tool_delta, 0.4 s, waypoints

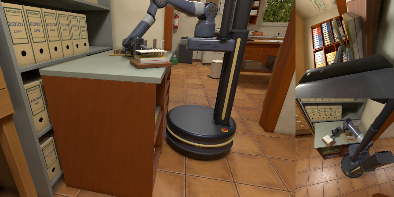R -4 112 1001, 54 8 -84, -4 100 7, 12. Base. Camera 968, 1 38 93, 100 -1 0

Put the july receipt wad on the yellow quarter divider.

R496505466498500501497 B500500500
